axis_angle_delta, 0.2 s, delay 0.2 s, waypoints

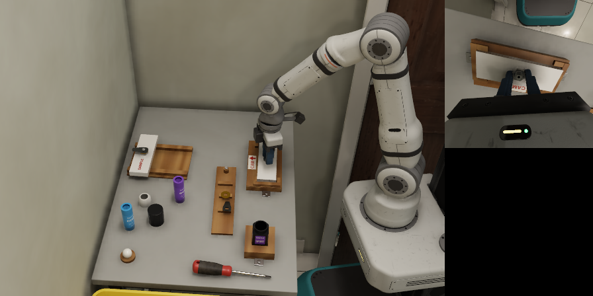R 377 -210 48, 0 0 -100, -8 100 0, 25. Camera 695 1016 1262, -11 -72 -68, -99 14 0

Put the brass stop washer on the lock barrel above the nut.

position: -0.1 0.0 0.2; rotation: 0.03 0.12 -0.99 0.6; gripper: 3.2
